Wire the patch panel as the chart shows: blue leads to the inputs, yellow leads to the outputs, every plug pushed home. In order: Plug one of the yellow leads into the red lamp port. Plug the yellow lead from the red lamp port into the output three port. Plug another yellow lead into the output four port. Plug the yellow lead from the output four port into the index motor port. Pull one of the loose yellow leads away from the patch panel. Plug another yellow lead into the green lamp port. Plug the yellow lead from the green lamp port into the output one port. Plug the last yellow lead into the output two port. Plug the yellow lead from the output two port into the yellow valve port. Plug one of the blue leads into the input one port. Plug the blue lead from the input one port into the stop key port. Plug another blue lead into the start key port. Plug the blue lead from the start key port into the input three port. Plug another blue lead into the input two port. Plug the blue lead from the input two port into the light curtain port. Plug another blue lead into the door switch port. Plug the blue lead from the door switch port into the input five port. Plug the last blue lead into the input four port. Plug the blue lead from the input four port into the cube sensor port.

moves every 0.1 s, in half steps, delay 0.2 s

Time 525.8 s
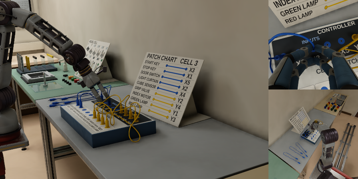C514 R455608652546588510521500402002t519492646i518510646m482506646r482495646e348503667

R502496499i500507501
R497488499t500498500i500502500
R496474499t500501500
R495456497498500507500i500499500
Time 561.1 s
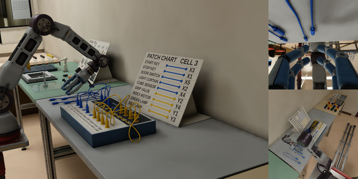C514 R396610722424555464542499409019t519483647i518517646m482517647r482483647e377520706

R499536498
R497542499501498497500
R497542499
R500534500
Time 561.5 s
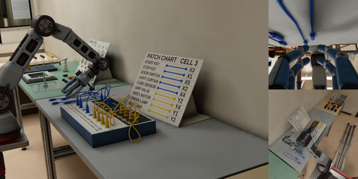C514 R396615721425555464542499409019t519483647i518517646m482517647r482483647e379522707

R502524499500500500500
R500516500
hold
hold
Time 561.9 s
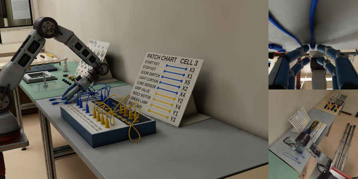C514 R396622721425556464543499410019t519483647i518517646m482517647r482483647e381524709

hold
Rt500503500i500497500m500496500r500504500
Rt500505500i500496500m500495500r500505500
Ri500496500m500495500r500505500
Rt500505500i500496500m500494500r500505500
Rt500505500i500496500m500494500r500505500
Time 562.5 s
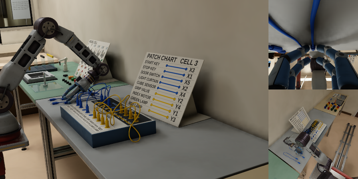C514 R396622721425556464543499410014t518485647i518515646m482514647r482486647e382525709

Rt501500500i500501500m500494500r500505500
Ri500501500m500495500r500505500
Rt500505498i500495498m500497498r500503498
Rt500508498i500489497m500492496r500507496
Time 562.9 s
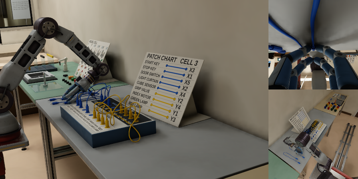C514 R396622721425556464543499410011t518488647i518514647m482507647r482492647e382525709

Rt500510496i500487495m500490494r500510494
hold
Rr500509496
Rt500508497m500491496
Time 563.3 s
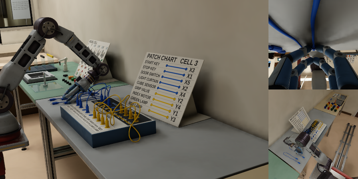C514 R396622721425556464543499410008t518490647i518514647m482505646r482494646e382525709

hold
hold
R500488500
R499470498501500497500
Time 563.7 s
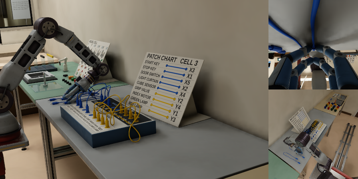C514 R396622721425556464543499410008t518490647i518514647m482505646r482494645e382525709

R497444499504502488500t500507497i500489496m500493497r500507497
R495424497510502478500t500505498i500493497m500496498r500504498
R493404498513502468500t500504499i500493498m500497499r500503499
R492392496514502466500
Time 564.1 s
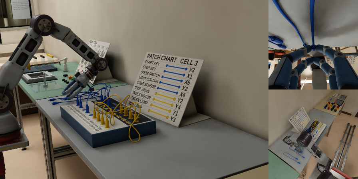C514 R396612721430563467542499409008t518490647i518514647m482506646r482493646e373517704

R495386491513502464500i500493498
R501392479513502464500
R512408454515502463500
R524430427515502463500
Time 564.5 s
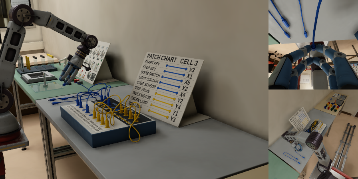C514 R395593720445579474540497409009t518489647i518514647m482506646r482493646e357507695

R535456407513502464500
R538478397513502464500
R541492394515502461500t500506497i500492497m500494498r500505498
R540500392515500461500t500507497i500491496m500493497r500506497
